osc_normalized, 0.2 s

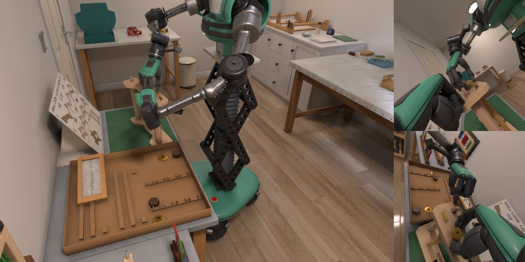R 393 149 248, -2 -2 -100, 70 71 -3, 33, tips 15 23 125, 24 71 125, 6 71 125, -10 40 66, -21 39 60. L 427 242 237, -7 -73 -69, 5 68 -73, 0, tips 21 -44 81, 17 -48 125, 6 -43 75, -10 -40 66, -23 -39 59. Base. Camera 565 1252 750, -27 -80 -54, -95 32 0

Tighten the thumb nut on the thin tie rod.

[-0.005, -0.005, -0.008, 0.006, 0.015, 0.538, 0.30, 0.000, 0.000, 0.000, 0.000, 0.000, 0.000, 0.000, 0.000, 0.000, 0.000, 0.000, 0.000, 0.000, 0.000, 0.000, 0.000, 0.000, 0.000, 0.000, 0.000, 0.000, 1.00, 0.000, 0.000, 0.000, 0.000, 0.000, 0.000, 0.000, 0.000, 0.000, 0.000, 0.000, 0.000, 0.000, 0.000, 0.000, 0.000, 0.000, 0.000]
